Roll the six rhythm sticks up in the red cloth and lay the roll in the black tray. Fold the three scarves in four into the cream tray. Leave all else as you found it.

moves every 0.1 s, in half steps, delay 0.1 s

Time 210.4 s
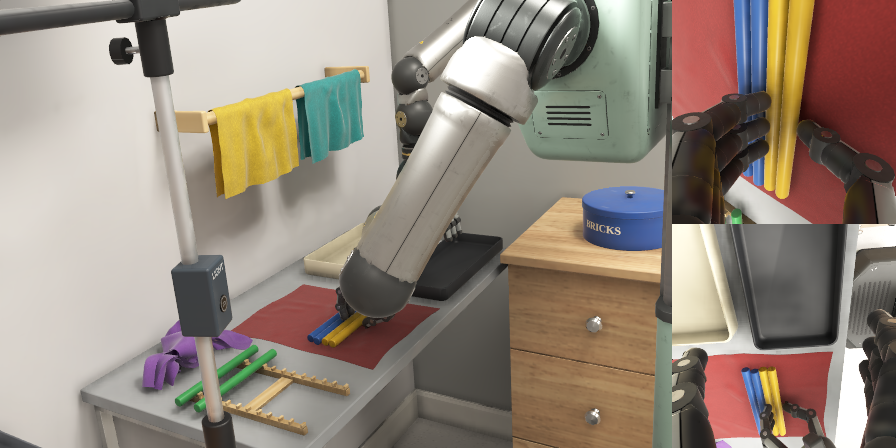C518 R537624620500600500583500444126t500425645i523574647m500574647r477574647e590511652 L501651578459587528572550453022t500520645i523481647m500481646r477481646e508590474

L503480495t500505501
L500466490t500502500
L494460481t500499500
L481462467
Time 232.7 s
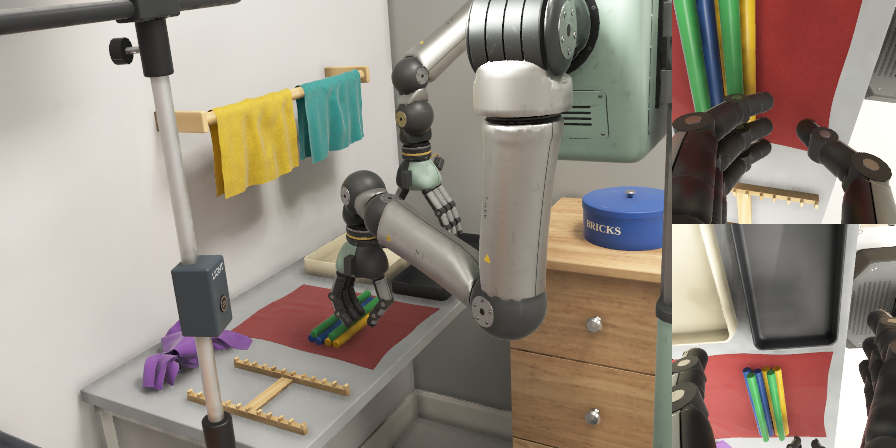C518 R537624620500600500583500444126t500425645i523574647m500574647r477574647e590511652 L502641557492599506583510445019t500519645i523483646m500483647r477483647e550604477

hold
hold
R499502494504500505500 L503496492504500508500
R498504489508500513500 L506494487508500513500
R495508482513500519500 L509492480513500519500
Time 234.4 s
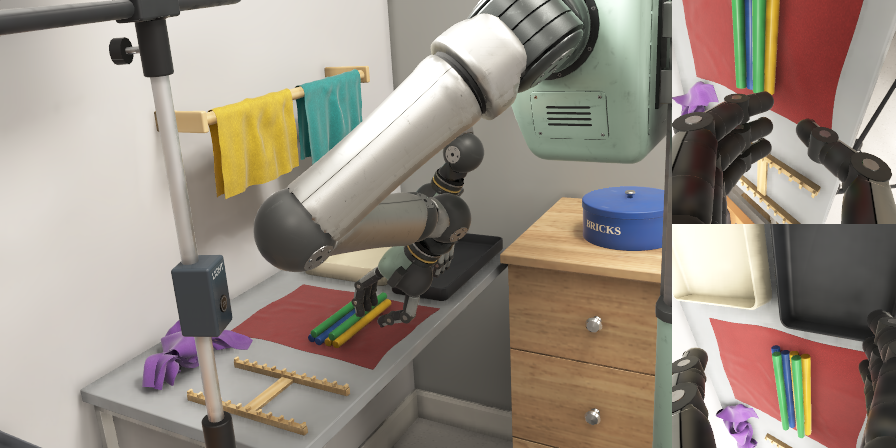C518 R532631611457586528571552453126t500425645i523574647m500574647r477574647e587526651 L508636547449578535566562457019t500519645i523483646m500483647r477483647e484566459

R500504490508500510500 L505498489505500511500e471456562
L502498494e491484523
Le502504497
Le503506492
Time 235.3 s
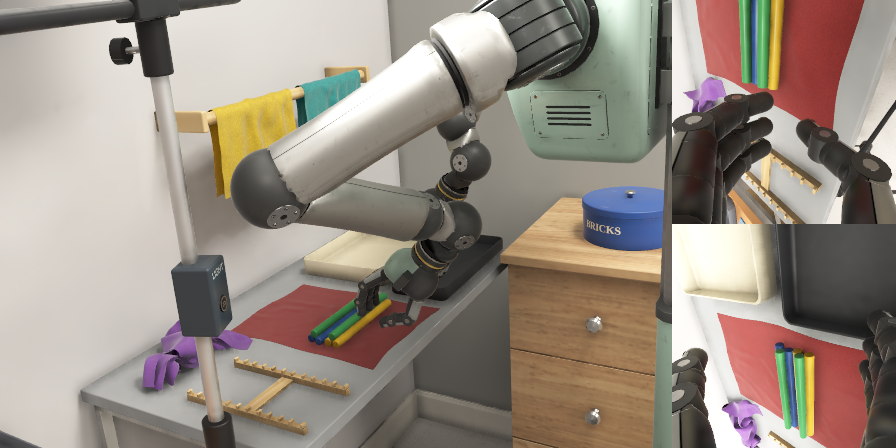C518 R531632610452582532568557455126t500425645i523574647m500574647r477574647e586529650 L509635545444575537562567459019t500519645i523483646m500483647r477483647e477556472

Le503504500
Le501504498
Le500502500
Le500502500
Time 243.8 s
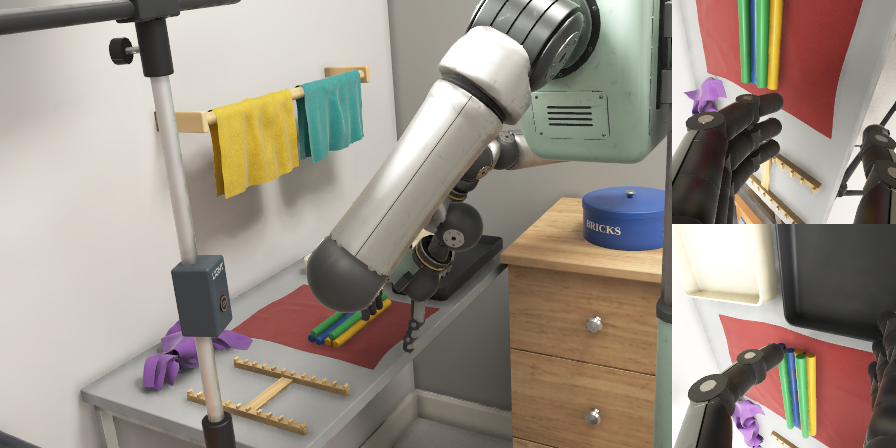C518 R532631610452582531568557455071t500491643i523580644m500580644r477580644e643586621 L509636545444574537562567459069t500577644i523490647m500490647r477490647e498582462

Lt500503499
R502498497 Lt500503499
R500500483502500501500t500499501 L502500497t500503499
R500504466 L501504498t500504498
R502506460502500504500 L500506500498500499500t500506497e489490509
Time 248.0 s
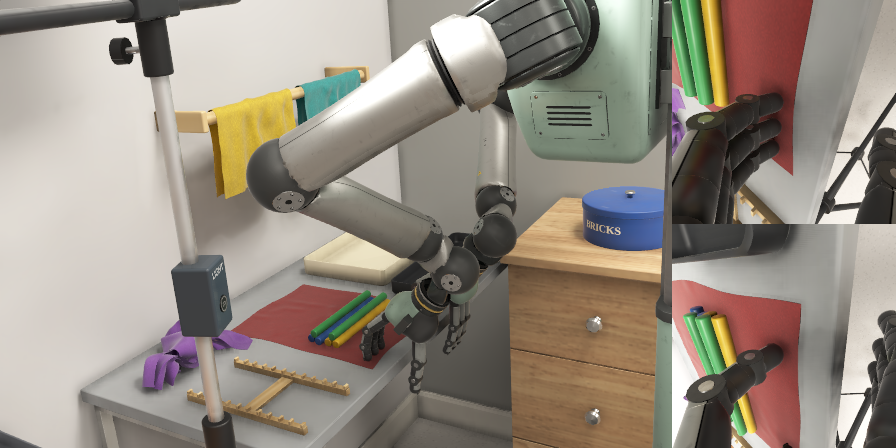C518 R533656584447576536564564458072t500490643i523580644m500580644r477580644e583562635 L508655546446576535564565458077t500585640i523490647m500490647r477490647e480557491

L502498501t500498501
Lt500498502
Lt500498502
Lt500499501
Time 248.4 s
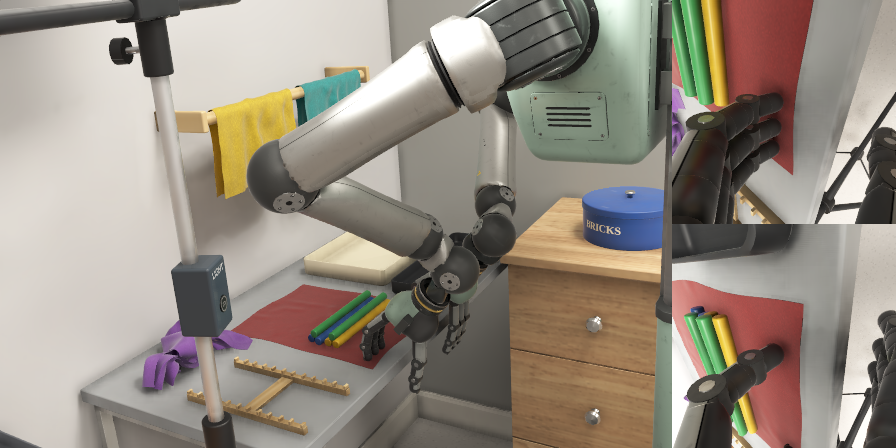C518 R533656584447577536564564458072t500491643i523580644m500580644r477580644e583563635 L509655546446576536564565458076t500584641i523490647m500490647r477490647e480558492

Lt500502499
hold
R504500498 L501500498
R504500498500498500500
R501502498 L503500500498500499500e497500493
R501502498 L504502498e498500489
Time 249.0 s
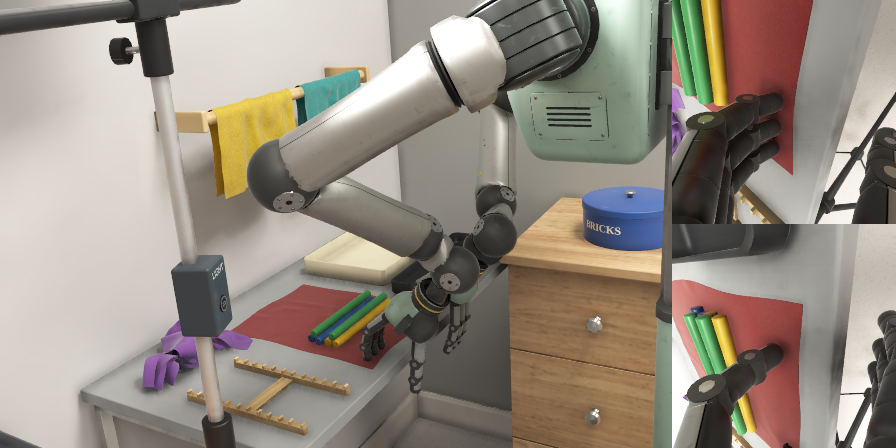C518 R533656584446576536564564458072t500490643i523580644m500580644r477580644e582562635 L509655546446576536564564458077t500585640i523490647m500490647r477490647e480558491

R505502496 Le497498493
R508502496 L506502495
R511502495498500499500 L510500492
R512502494 L513500492
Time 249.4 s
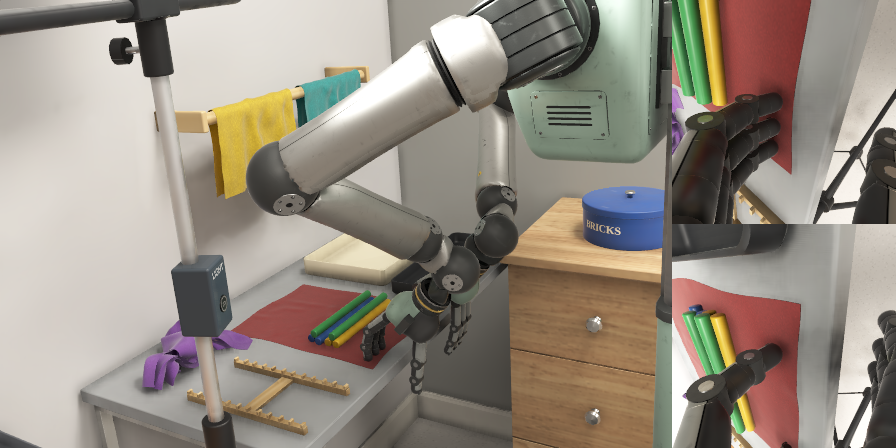C518 R533656583446576536564565458073t500489644i523580644m500580644r477580644e582562635 L509656545446577535564564458078t500585640i523489647m500489647r477489647e480558490

R513500492 L513500492
R513500492 L513500492e498502496
R512502494 L511500491e498500496
R512502494 L511500491
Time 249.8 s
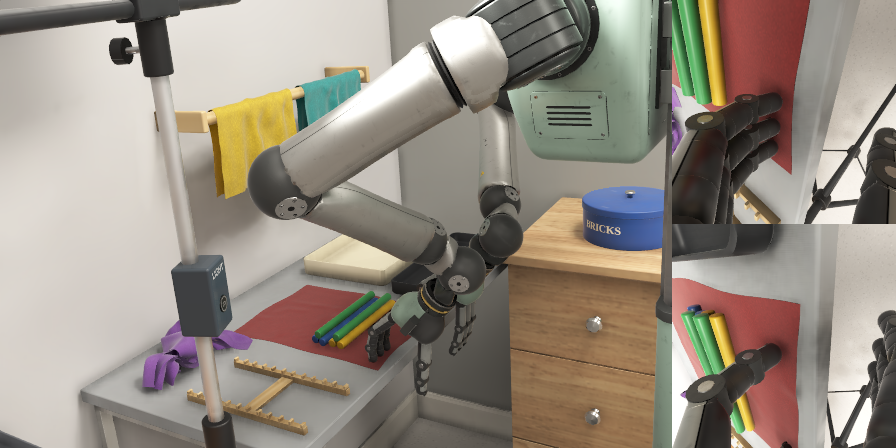C518 R535656582447577535564564458074t500489644i523580644m500580644r477580644e581562634 L511656544446577535564564458078t500585640i523489647m500489647r477489647e480559489

R512500494 L512500494
R513502492 L512500494
R513502492 L512500494
R513500492 L512500494
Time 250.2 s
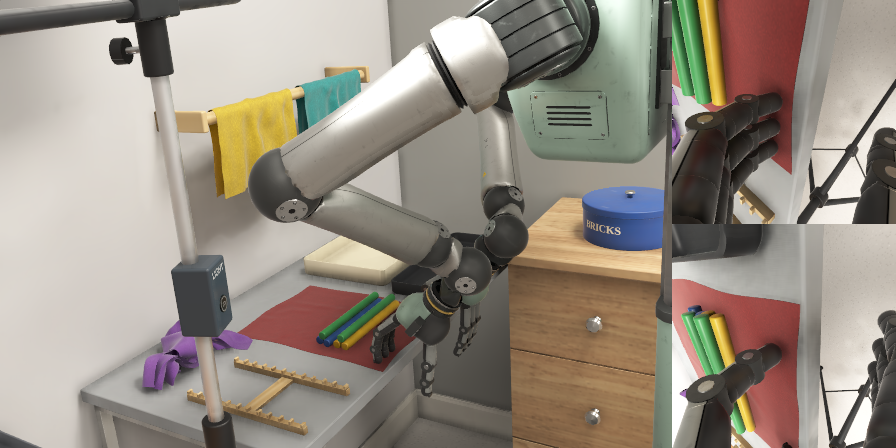C518 R537656581447577535564564458074t500489644i523580644m500580644r477580644e579562633 L513656542447577535564564457078t500585640i523489647m500489647r477489647e481560488

R512500494 L513500492
R512502494 L513500492
R512502494 L512500494
R513500492 L510502492t500501499
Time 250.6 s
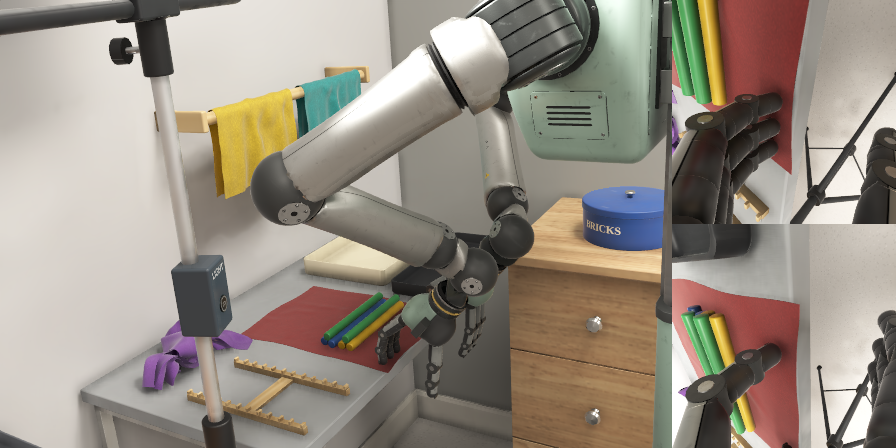C518 R540656579447577535564564458074t500488644i523580644m500580644r477580644e578561632 L516655541447577535564564457078t500585640i523489647m500489647r477489647e481561488

R512500494 L511502491
R509502494 L510500492
R508502496 L509500494
Lt500499501
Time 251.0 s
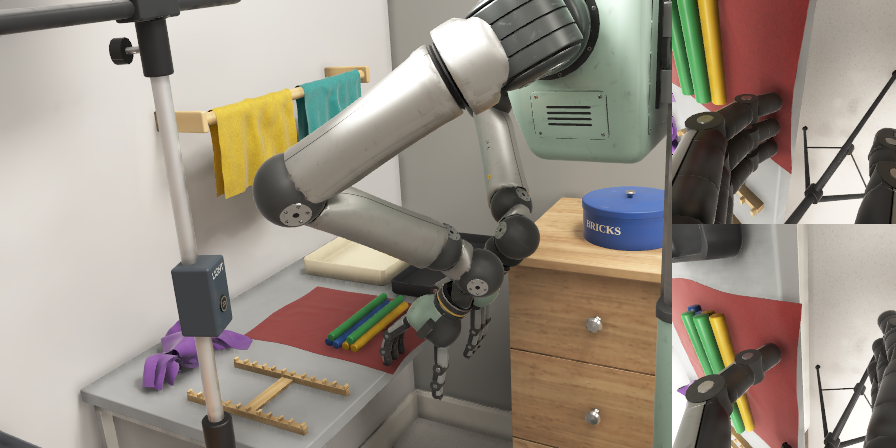C518 R542656578447577535564564458074t500488644i523580644m500580644r477580644e576562631 L517655540447577535564564457079t500586640i523489647m500489647r477489647e482562488

hold
hold
R504502498t500504498 L504500498
R508502496 L505500496
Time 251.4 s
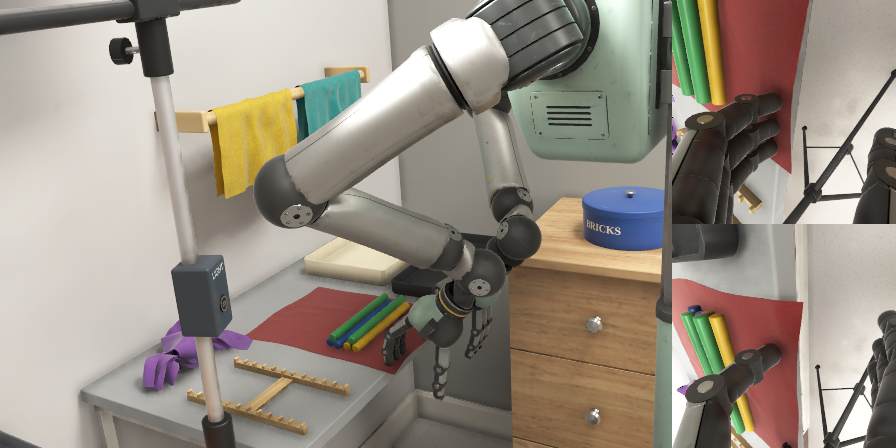C518 R542656578447577535564564458074t500488644i523580644m500580644r477580644e576562631 L518655539447577535564564457079t500585640i523489647m500489647r477489647e482562488

hold
hold
hold
Lt500494503
Lt500502498
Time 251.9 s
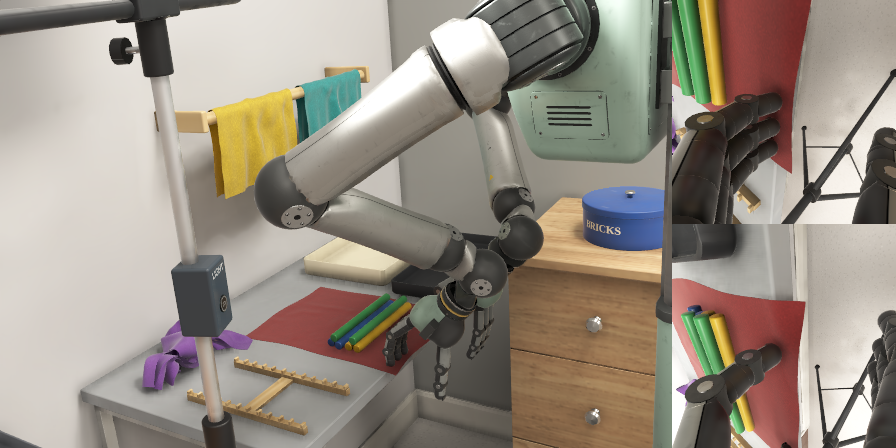C518 R543656577447577535564564458073t500489643i523580644m500580644r477580644e576562631 L518655539447577535564564457078t500585641i523489647m500489647r477489647e482562488

Lt500495503
Lt500483507
Lt500482508
Lt500482507
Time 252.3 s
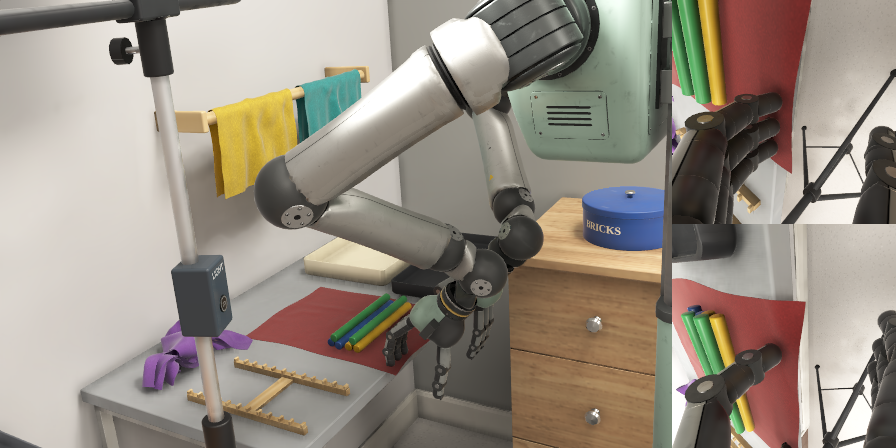C518 R543656577447577535564564458073t500489643i523580644m500580644r477580644e576562631 L518655539447577535564564457069t500576645i523489647m500489647r477489647e482562488

Lt500481505
Lt500480505
Lt500480503
Lt500480502
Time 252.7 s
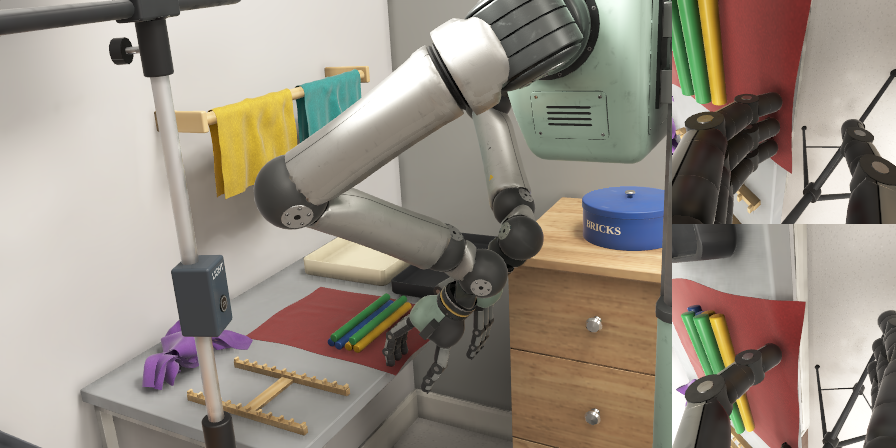C518 R543656577447577535564564458073t500489643i523580644m500580644r477580644e576562631 L518655539447577535564564457051t500557651i523489647m500489647r477489647e482562488

Lt500480501
Lt500480499
Ri500494503m500494503r500494503 Lt500480498
Ri500496502m500496502r500496502 Lt500480497
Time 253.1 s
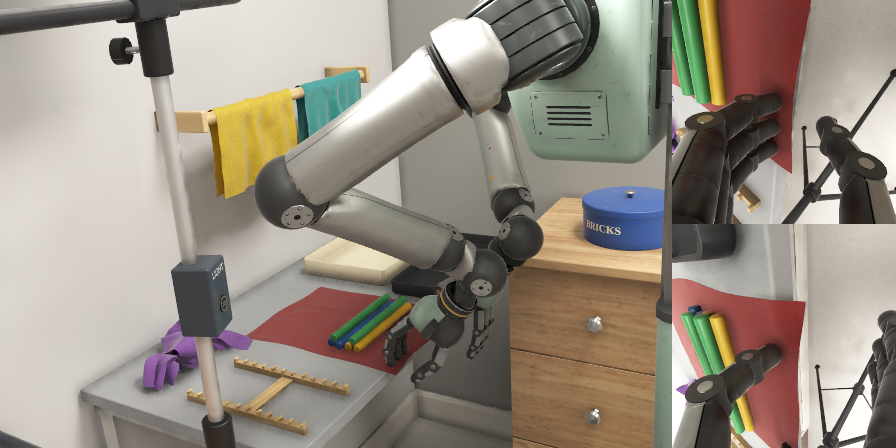C518 R543656577447577535564564458073t500489643i523580644m500580644r477580644e576562631 L518655539447577535564564457028t500535653i523489647m500489647r477489647e482562488

Ri500490504m500490504r500490504 Lt500482496
Ri500490504m500490504r500490504 Lt500485495
Ri500490504m500490504r500490504 Lt500489495
Rt500503499i500490503m500490503r500490503 Lt500491495
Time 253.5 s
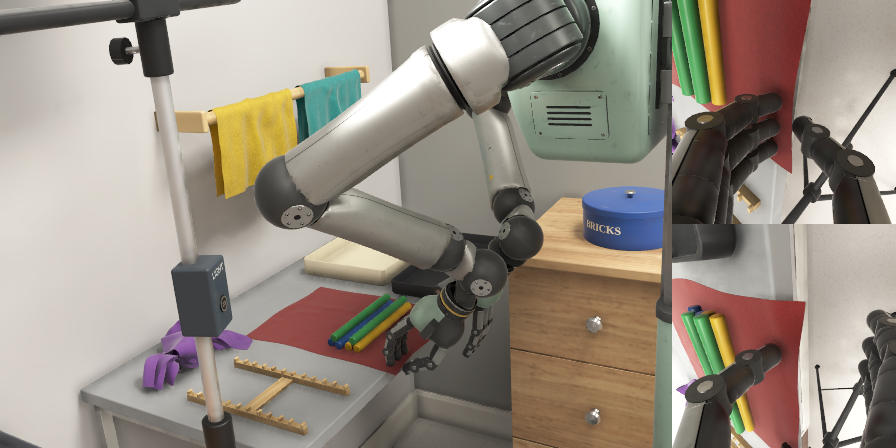C518 R543656577447577535564564458065t500489643i523572648m500572648r477572648e576562631 L518655539447577535564564457008t500514649i523489647m500489647r477489647e482562488

Ri500490503m500490503r500490503 Lt500492495
Rt500502500i500490503m500490503r500490503 Lt500492495
Rt500501500i500490502m500490502r500490502 Lt500493494
Rt500500501i500490502m500490502r500490502 Lt500494495
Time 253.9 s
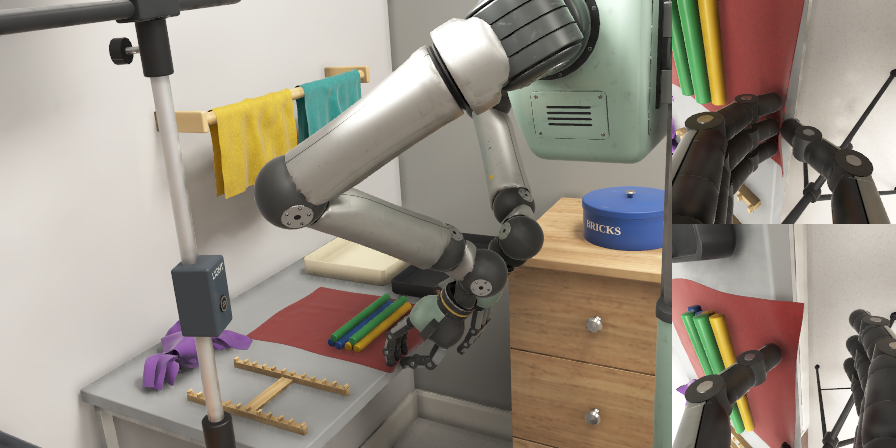C518 R543656577447577535564564458053t500489644i523560652m500560652r477560652e576562631 L518655539447577535564564457000t500505644i523489647m500489647r477489647e482562488

Ri500489502m500489502r500489502
Rt500500501i500489501m500489501r500489501
Ri500489501m500489501r500489501
Ri500489500m500489500r500489500
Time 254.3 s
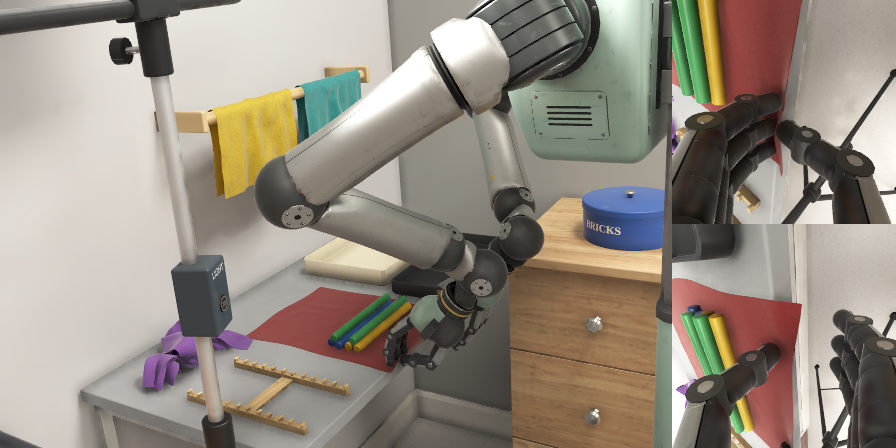C518 R543656577447577535564564458042t500488645i523547654m500547654r477547654e576562631 L518655539447577535564564457000t500503641i523489647m500487647r477489647e482562488

Ri500489500m500489500r500489500
Ri500490500m500490500r500490500
Ri500490499m500490499r500490499
Ri500490499m500490499r500490499
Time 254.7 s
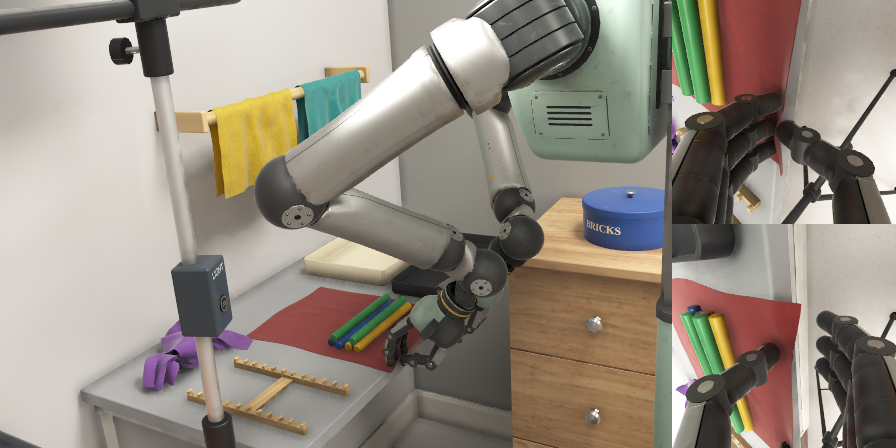C518 R543656577447577535564564458029t500488645i523535654m500535654r477535654e576562631 L518655539447577535564564457000t500503641i523489647m500487647r477489647e482562488

Ri500490499m500490499r500490499
Ri500490498m500490498r500490498
Ri500490498m500490498r500490498
Ri500490498m500490498r500490498
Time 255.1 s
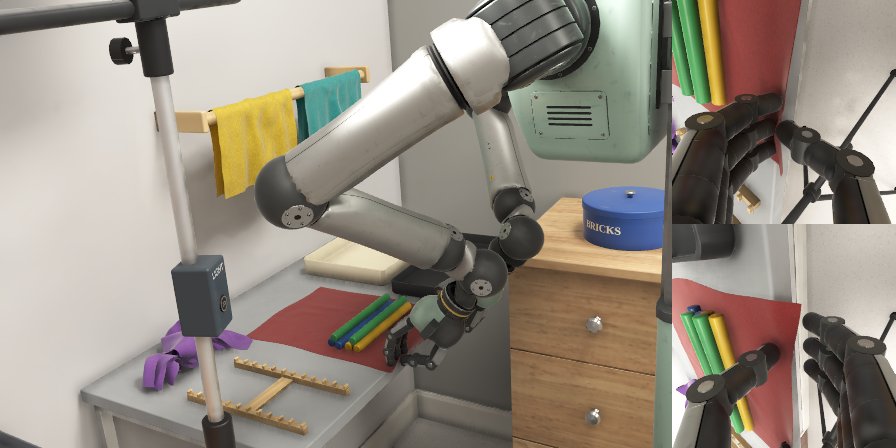C518 R543656577447577535564564458017t500488645i523523653m500523653r477523653e576562631 L518655539447577535564564457000t500503641i523489647m500487647r477489647e482562488

Ri500490497m500490497r500490497
Ri500485495m500485495r500485495 Lt500507504i500502500m500502499r500504499
Rt500504500i500489496m500489496r500489496 Li500505500r500507499
Rt500510497i500490496m500490496r500490496
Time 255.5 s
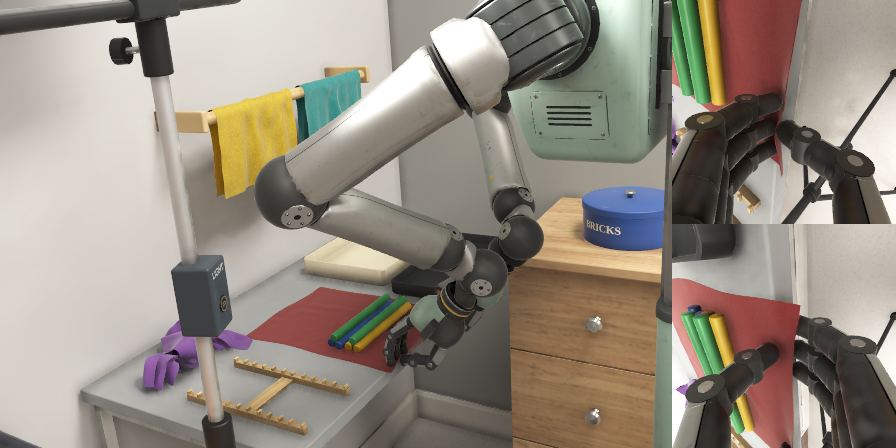C518 R543656577447577535564564458005t500487645i523510649m500510649r477510649e576562631 L518655539447577535564564457000t500503642i523489647m500487647r477489647e482562488

Rt500516494i500491496m500490496r500491496 Li500506499r500505499
R499502502t500520491i500491496m500488495r500491496 Li500507499r500502499
Rt500517492i500495498m500488495r500494497 Lt500499500i500503499r500503499
Rt500512495i500497499m500490496r500497499 L501504498t500494498i500506498m500503499r500506498
